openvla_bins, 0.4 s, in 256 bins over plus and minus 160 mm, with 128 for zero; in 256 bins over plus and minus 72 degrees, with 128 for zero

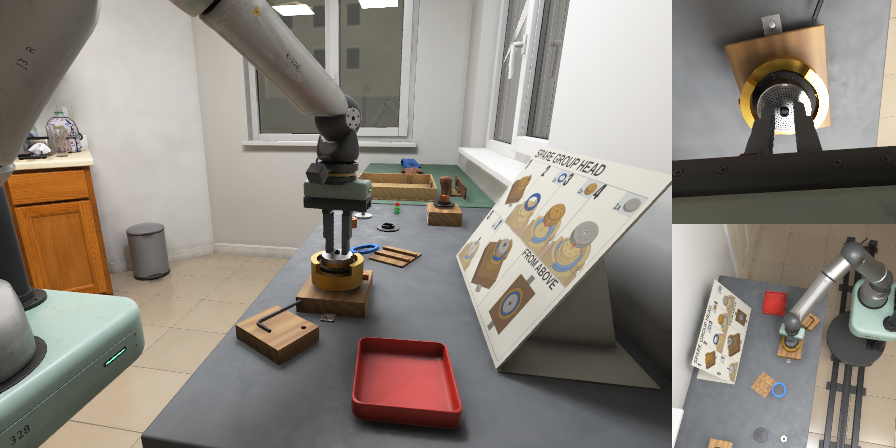R 3 41 668, 0 96 28, -96 -8 28, 19. Base. Camera 326, 0 -96 -28

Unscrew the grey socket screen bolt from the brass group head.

128 128 128 128 128 128 6 128 128 128
